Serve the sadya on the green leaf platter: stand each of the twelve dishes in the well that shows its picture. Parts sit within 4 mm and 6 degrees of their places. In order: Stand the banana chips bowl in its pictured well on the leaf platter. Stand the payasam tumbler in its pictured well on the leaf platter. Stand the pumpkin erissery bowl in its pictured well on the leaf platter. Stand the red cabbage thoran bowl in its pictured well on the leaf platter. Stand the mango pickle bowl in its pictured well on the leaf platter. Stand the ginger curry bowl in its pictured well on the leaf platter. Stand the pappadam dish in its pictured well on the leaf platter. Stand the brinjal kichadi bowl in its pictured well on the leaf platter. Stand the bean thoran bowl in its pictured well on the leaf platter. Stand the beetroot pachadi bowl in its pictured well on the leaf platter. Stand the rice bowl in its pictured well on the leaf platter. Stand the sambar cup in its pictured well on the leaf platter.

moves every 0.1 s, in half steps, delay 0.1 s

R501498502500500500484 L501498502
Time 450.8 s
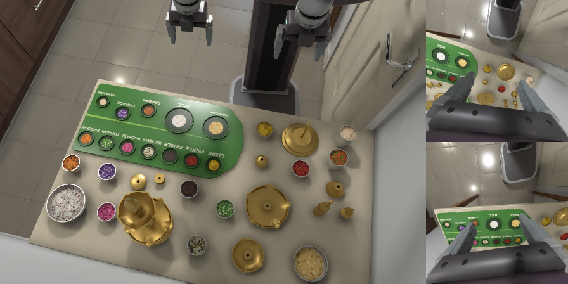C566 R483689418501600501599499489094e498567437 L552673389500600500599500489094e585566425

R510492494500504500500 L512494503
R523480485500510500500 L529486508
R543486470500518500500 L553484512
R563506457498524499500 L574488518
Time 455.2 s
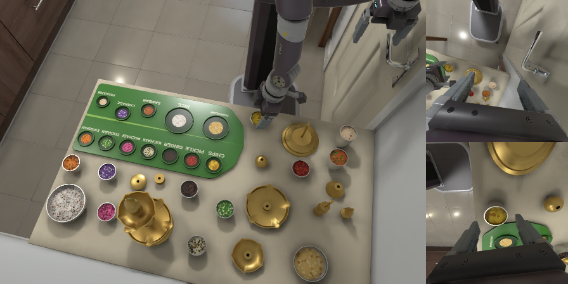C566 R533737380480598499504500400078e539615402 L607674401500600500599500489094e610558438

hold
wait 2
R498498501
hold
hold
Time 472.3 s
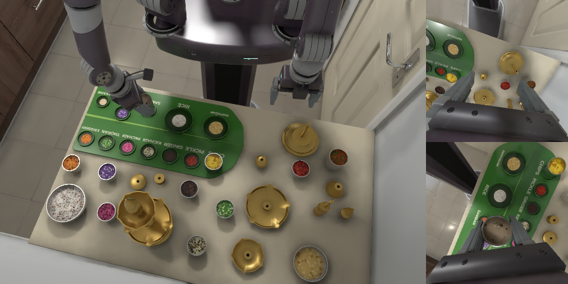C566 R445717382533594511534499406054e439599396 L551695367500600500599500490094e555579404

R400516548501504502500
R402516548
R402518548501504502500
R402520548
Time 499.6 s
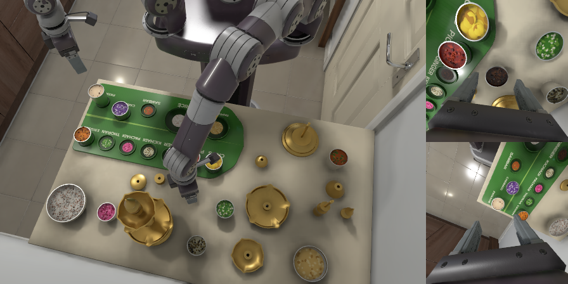C566 R401692404500600500541500409071e444583423 L477737320500600500528500404078e510635361

L501514502
L499532502
L499542502
L499538502
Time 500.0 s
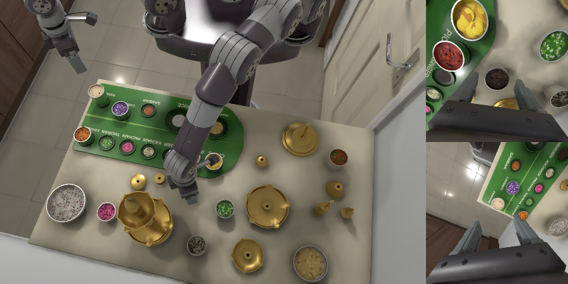C566 R401692404500600500541500409071e444583423 L477742320500600500528500404078e510638361

L501528502
L503518503
hold
L502500501
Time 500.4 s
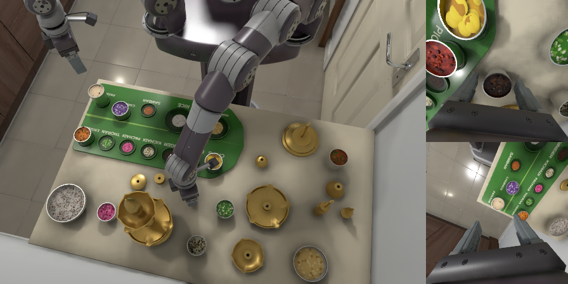C566 R401692404500600500541500409071e444583423 L477747320500600500528500404078e509643360

hold
L502498501500498500466
hold
hold
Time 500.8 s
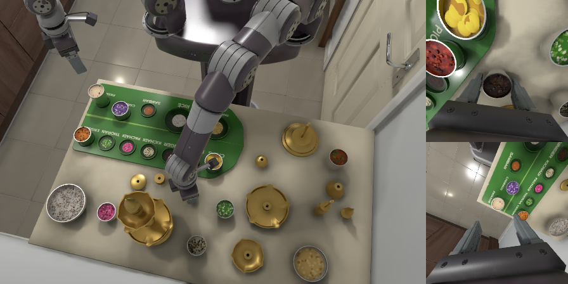C566 R401692404500600500541500409071e444583423 L477747320500600500529500404055e509643360

L501498502
L501486502
L501466502
L494444513
L484430535
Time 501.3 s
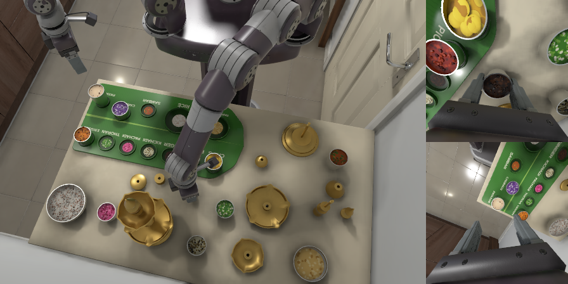C566 R401692404500600500541500409071e444583423 L477745320500600500529500404055e509641361

L472424557
L464428573
L457454582
L453486589
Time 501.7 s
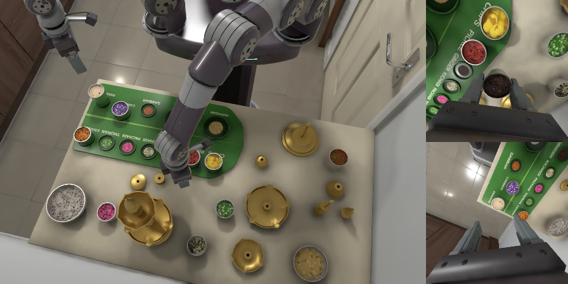C566 R401692404500600500541500409071e443583423 L472731330500600499529499404055e507627368

L457514584
L467530570
L477528548
L488518528
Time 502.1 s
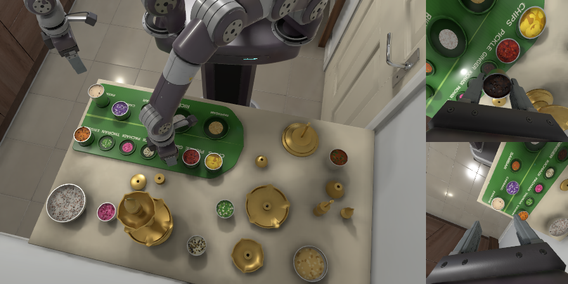C566 R401692404500600500541500409071e444583422 L462732346500600500529500404055e501625376

L494506513
hold
L501498502
hold
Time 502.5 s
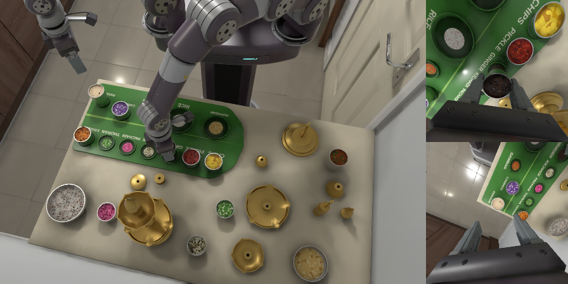C566 R401692404500600500541500409071e444583422 L460734350500600500529500404055e499626378

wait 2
L502516501
L502534501
L502544501
L502540501
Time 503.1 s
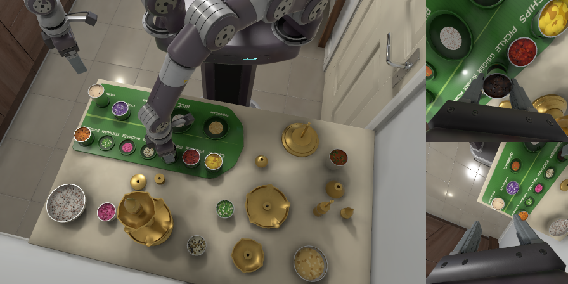C566 R401692404500600500541500409071e444583423 L460739349500600500529500404055e498629377

L502530501
L501518502
L503510503
L501504502498500499515
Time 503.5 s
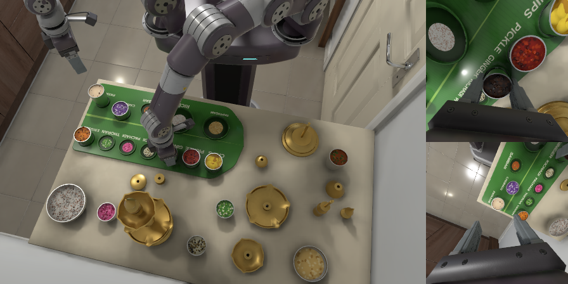C566 R401692404500600500541500409071e444583423 L460745349500600500529500404055e497635376

L502500501
hold
hold
hold
hold
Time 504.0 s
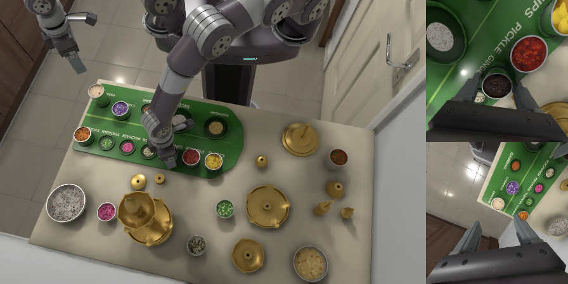C566 R401692404500600500541500409071e444583423 L460746349500600500529499404070e496635377

L501476502
L507454498
L529450479499494502500
L555462459499486504500
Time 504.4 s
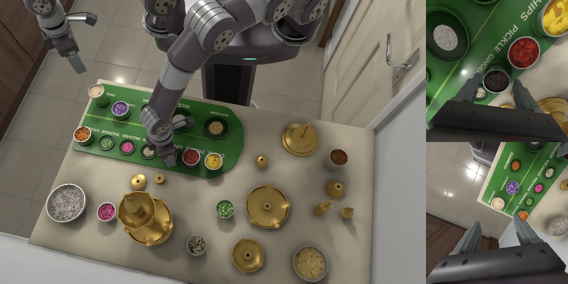C566 R401692404500600500541500409071e444583422 L461740349500600499529499404070e497632377

L574474441498482506500
L580482433498480506500
L585488430499480504500
L585492430499480504500
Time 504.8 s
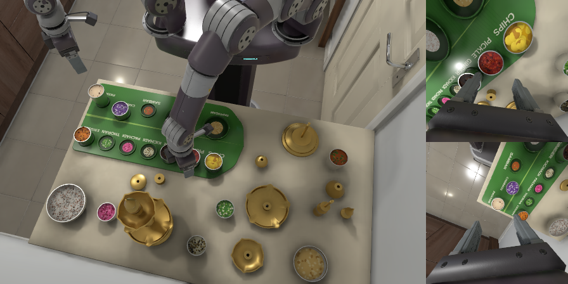C566 R401692404500600500541500409071e444583423 L476735336496600498541500409070e507625371

L585494430497480503500
L585494430495480503500
L588494428495480503500
L588496428497478505464
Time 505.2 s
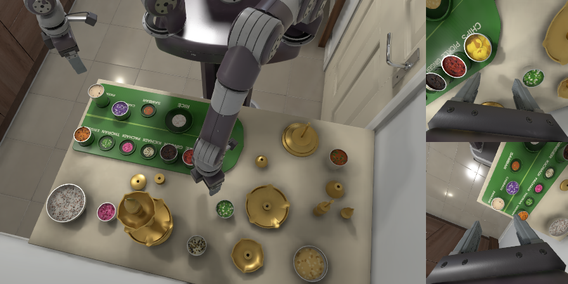C566 R401692404500600500541500409071e443583422 L493734321493600496554500416070e519623362

L586498428497478505500
L586500428495480503500
L586500428495480503500
L585502430495480503500
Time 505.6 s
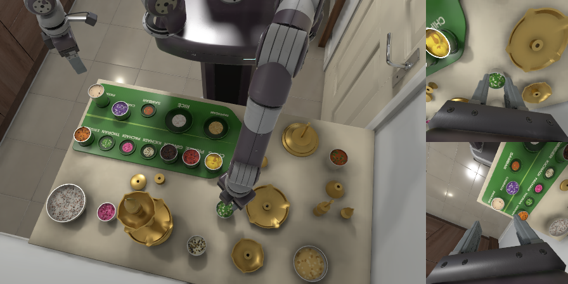C566 R401692404500600500541500409071e443583422 L511734306491599493566500425034e531625355

L588506428495480503500
L588508428495480503500
L586510428495478503500
L586512428493478502500
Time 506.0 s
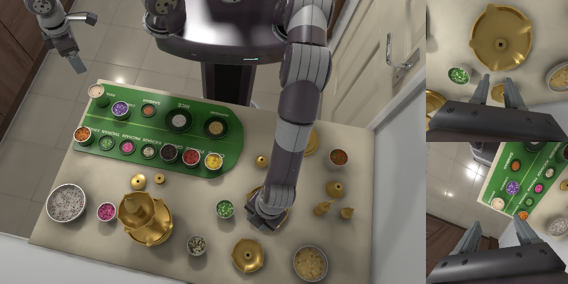C566 R401692404500600500541500409071e443583423 L529735291489599489576501435034e543631349

L586514428493480502500
L583512429493480502500
L573508439495482503500
L559502452495486503500
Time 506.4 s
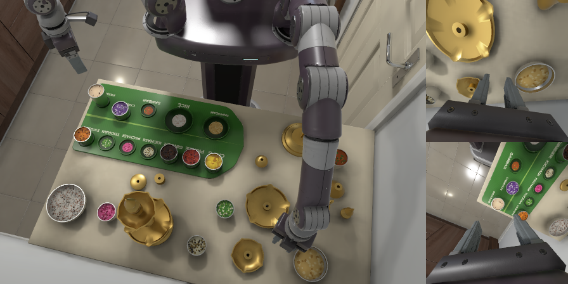C566 R401692404500600500541500409071e443583423 L546738276489598484585501447034e553642344

L537500469496492501500
L519498484
L507498496498498499500
L502498499
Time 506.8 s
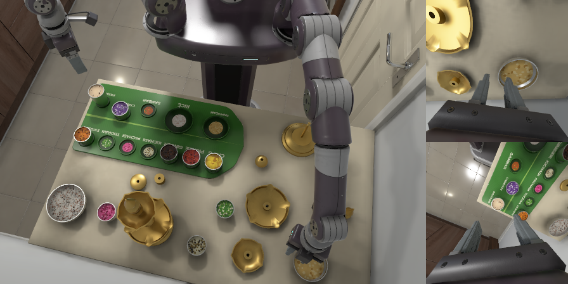C566 R401692404500600500541500409071e443583423 L553738271489598482587500451034e558650342

hold
hold
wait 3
L497498503
hold
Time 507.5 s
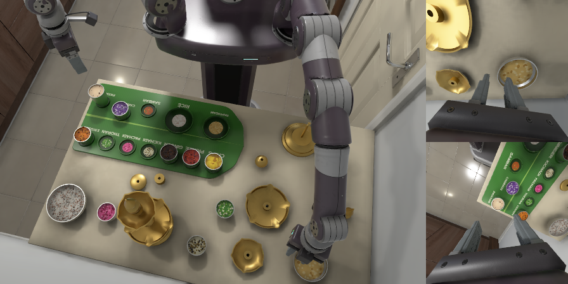C566 R401692404500600500541500409071e443583423 L553738270489598481587500451034e559650342

hold
hold
L501512502500498500500
L504526501
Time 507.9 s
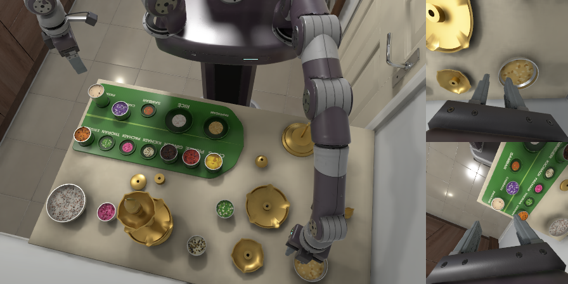C566 R401692404500600500541500409071e443583423 L553739270490598481587500451034e558650342

L503536503
L504532501
L501524502
L501514502
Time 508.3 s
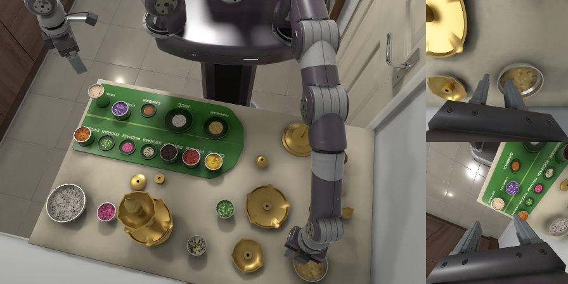C566 R401692404500600500541500409071e443583423 L553746271490598482588500452034e558656342

L499506502501500498500
hold
hold
L501498502499500502466
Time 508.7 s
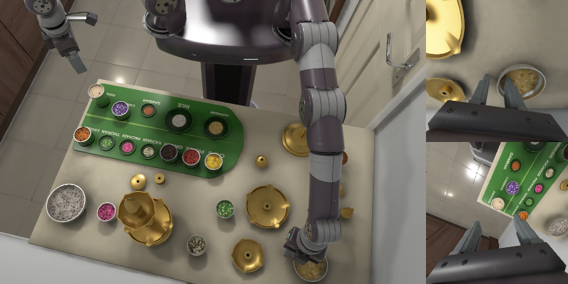C566 R401692404500600500541500409071e443583423 L553747270491598482588500452034e558658342

hold
hold
hold
L501496504
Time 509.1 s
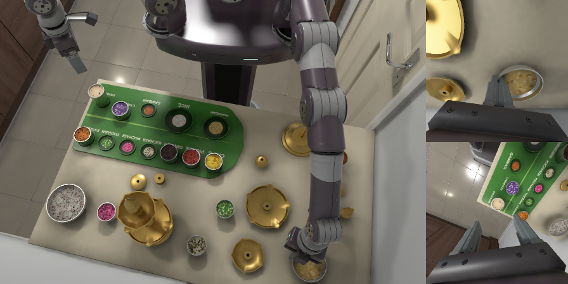C566 R401692404500600500541500409071e443583423 L553747270490598482588500452004e558658342

L499478504500498500500
L495458509500496500500
L481450530500488500500
L463456558500480500500
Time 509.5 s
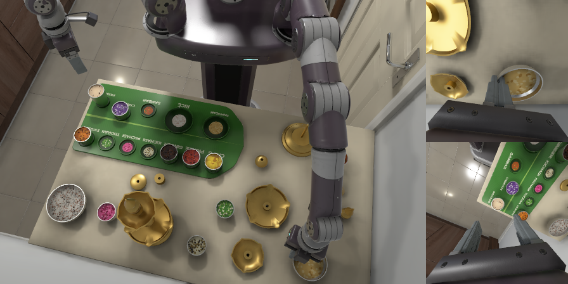C566 R401692404500600500541501409071e443583423 L553742271490598481589500454004e558653342

L449464580502476499500
L442472590502474499500
L442480592502474501500
Re500502500 L442482592502474501500e455432529
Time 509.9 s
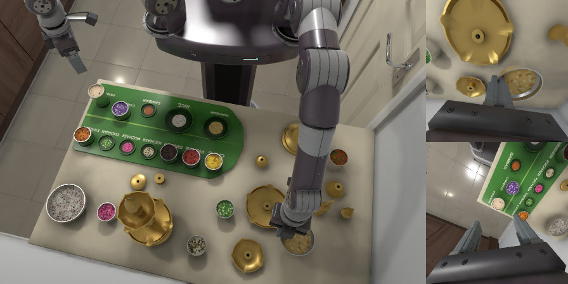C566 R401692404500600500541500409071e443583423 L542736287494598480596499470004e551633347

L442484592502474501500
L442482592500472500500
L442484592500472500500
L440482591502474501500
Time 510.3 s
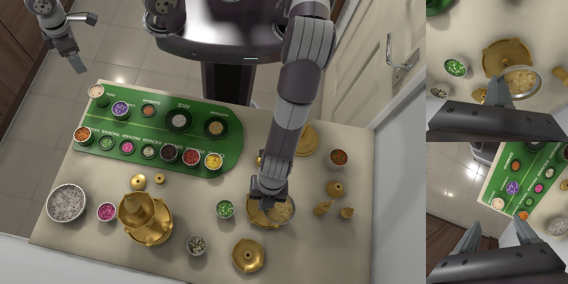C566 R401692404500600500541501409071e444583423 L530732306498598479599499489004e542619355

L440484591502474501500
L442486592502472501500
L441490594502472501500
L441492594500472500500
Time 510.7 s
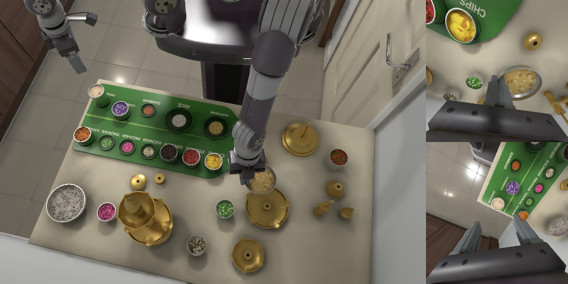C566 R401692404500600500541501409071e444583423 L518729324502598479600500509004e532613365

L442496592500472500500
L441500594500472500500
L444508593502474501500
L444512593501474502500
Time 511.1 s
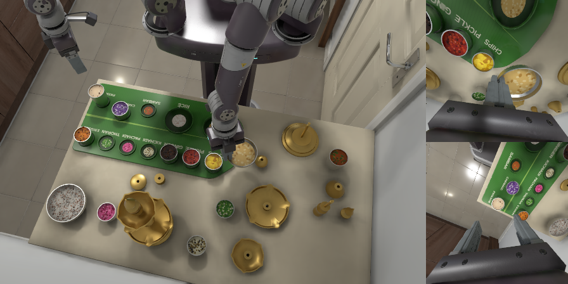C566 R401692404500600500541500409071e444583422 L505729343507598479596499528004e523611378

L442516590501474502500
L443518588502472501500
L452518578502476501500
L462514562500482500500
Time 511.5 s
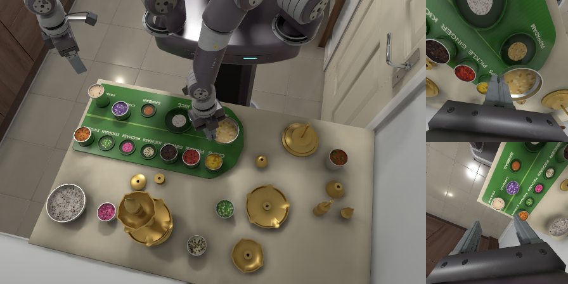C566 R401692404500600500541500409071e444583423 L494732361510598481589500546004e514614389

L476510541500488500500
L487506524
L495502509501498502500
hold
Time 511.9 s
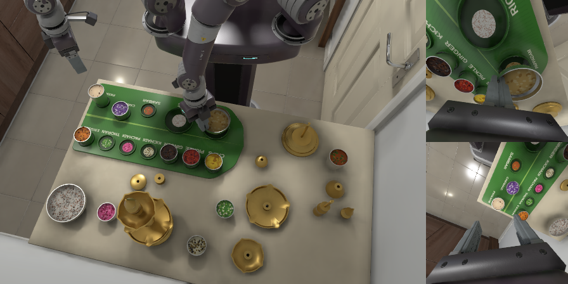C566 R401692404500600500541500409071e444583423 L489734369511598482586500552004e509616394

hold
hold
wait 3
L502500499
hold
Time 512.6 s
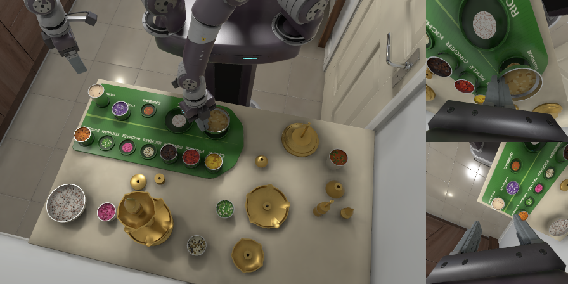C566 R401692404500600500541500409071e444583423 L489734369510598482585500552004e509616394

hold
L502498501
hold
L504500501501500498500
L503516503501500496500
L505534503502500494500
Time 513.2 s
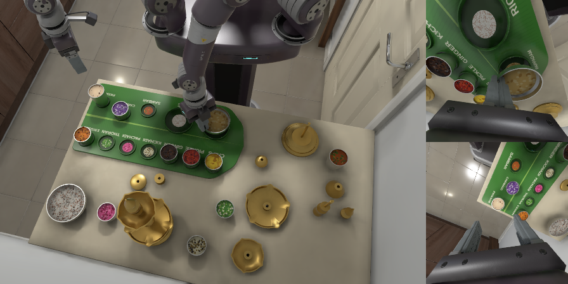C566 R401692404500600500541500409071e444583423 L489735368511598483585499552004e509616394

L505542503502500494500
L504540501
L504530501
L504518501
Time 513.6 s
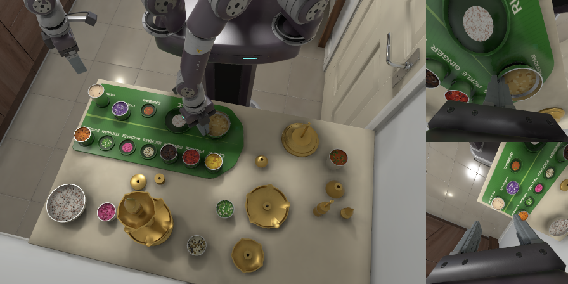C566 R401692404500600500541500409071e444583423 L489743369515598484585496552004e506623392

L502508501
L501504502500500500516
hold
hold
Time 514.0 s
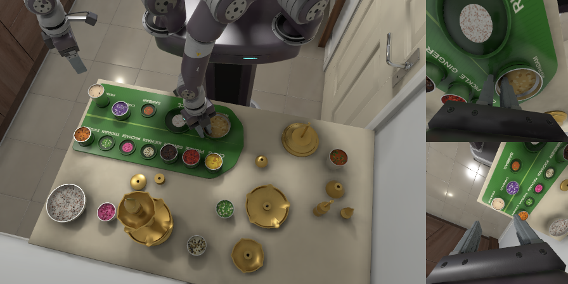C566 R401692404500600500541500409071e444583423 L490745369515598484585496552020e505626392

hold
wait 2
L502478494498502499500
L500458484498506499500
L498454454496516499500
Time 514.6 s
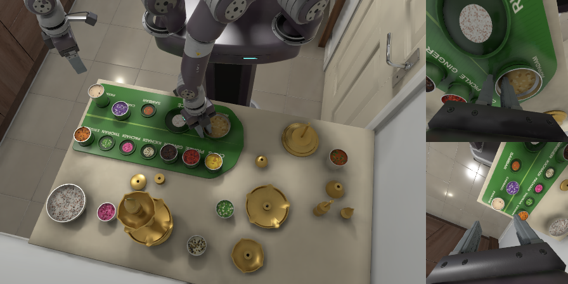C566 R401692404500600500541500409071e444583423 L489744368515597483586496552020e505625392

L496464422496526499500
L496474399494534498500
L493480386492538500540
L493482382492538500540
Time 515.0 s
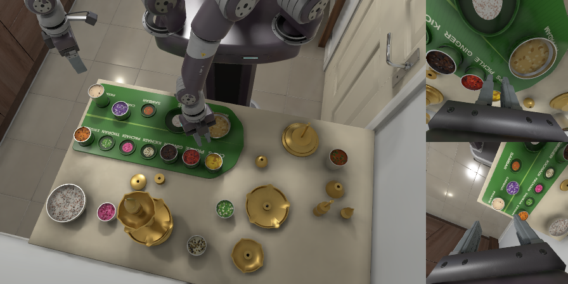C566 R401692404500600500541500409071e444583423 L489736355512597478593497537020e509620387

L492484384492538500540
L492488384492538500525
L492490384489538501500
L492494384489538501500
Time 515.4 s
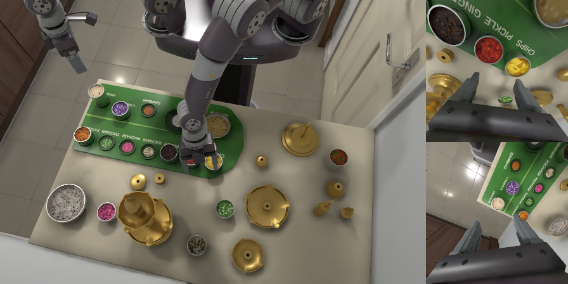C566 R401692404500600500541500409071e444583423 L487734330505596472599498511078e512622376

L490496383491538504500
L491500381491538504500
L492504384491538504500
L492510386493538504500
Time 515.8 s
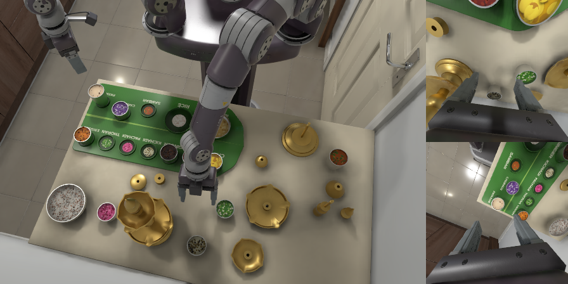C566 R401692404500600500541500409071e444583423 L485733306496594466599499484078e516628364

L491512388493536504500
L491512402493532504500
L494508424493526504500
L497502451495516505500
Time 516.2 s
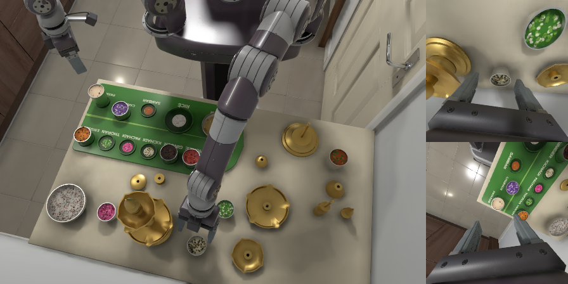C566 R401692404500600500541500409071e444583423 L483736284485593465592500460078e520643354

L499498475497510503500
L498498491
hold
hold
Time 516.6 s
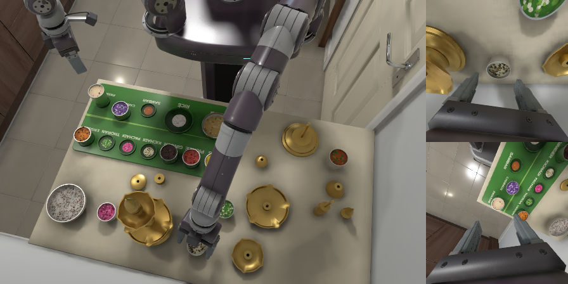C566 R401692404500600500541500409071e444583423 L483736277481592465588500452078e521650351

hold
hold
L502514501498500499500
L502532501
L504542501
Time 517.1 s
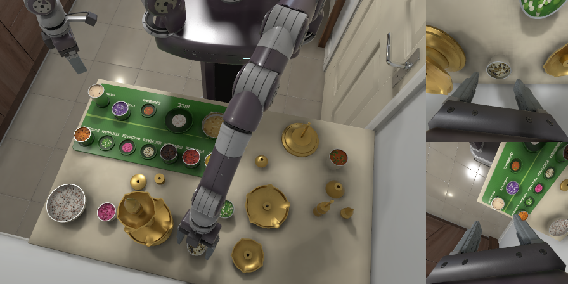C566 R401692404500600500541500409071e444583423 L482737276481591464588500452078e521651351

L504542501
L503532503
L501518502
L501506502498500501500
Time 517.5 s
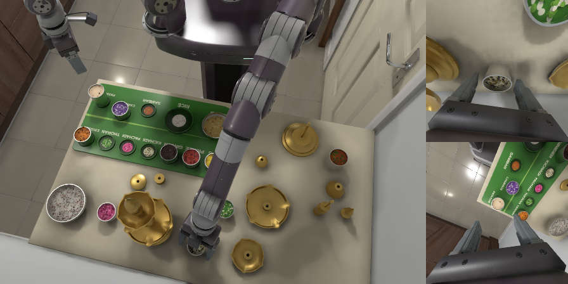C566 R401692404500600500541500409071e444583423 L483746276481591464588500452078e521659351

hold
hold
L502496501500500500466
hold
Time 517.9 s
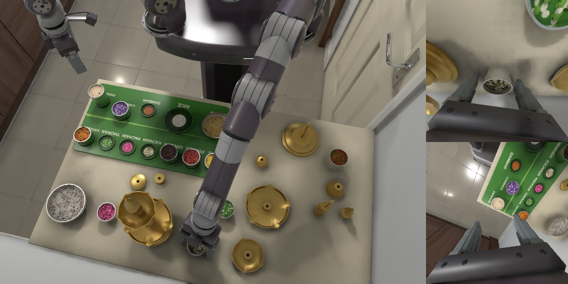C566 R401692404500600500541500409071e444583423 L483747276480591463588500452078e521660351

L501498502
hold
L501494502
L503476505500502500500
L501454511500506500500
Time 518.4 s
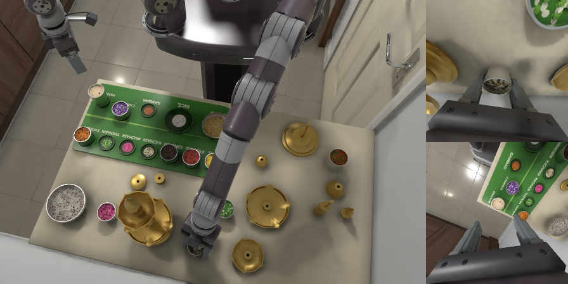C566 R401692404500600500541500409071e444583423 L483747276481591464588500452055e521659351

L500446539500516500500
L497450574502526501500
L493458602502534501500
L490466613502536501500
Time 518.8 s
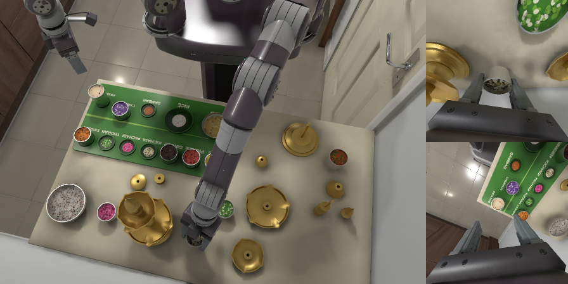C566 R401692404500600500541500409071e444583423 L482738284477591465582500443055e521643353

L481476615502538501500
L469480614502538499500
L452484607502538499500
L438486599502538501500
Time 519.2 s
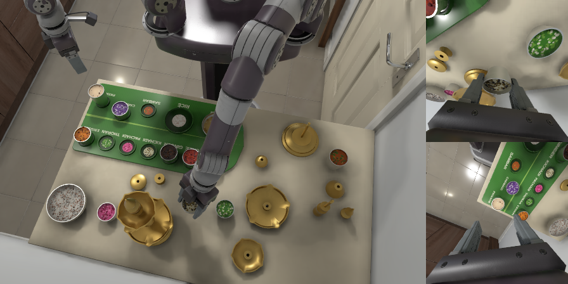C566 R401692404500600500541500409071e444583423 L478732306469591473565499424055e520628362

L426490590502540501500
L419492586500540500500
L419492586499538502500
L420494590501538502500
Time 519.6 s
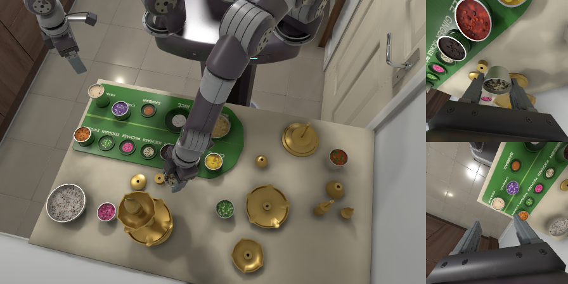C566 R401692404500600500541500409071e444583423 L463730325463591482542499409055e514626371

L427496594501538502500
Re500502500 L433502594502538501500e462504533
L446510583502534501500e466510526
L459518566502526501500
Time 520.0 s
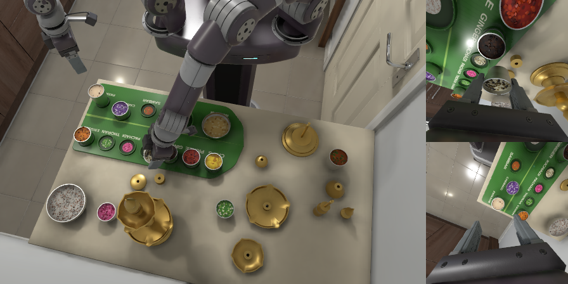C566 R401692404500600500541500409071e444583423 L447730344460591493517499401055e507626378

L476516541499516502500
L490512522499510502500
L498504508
hold
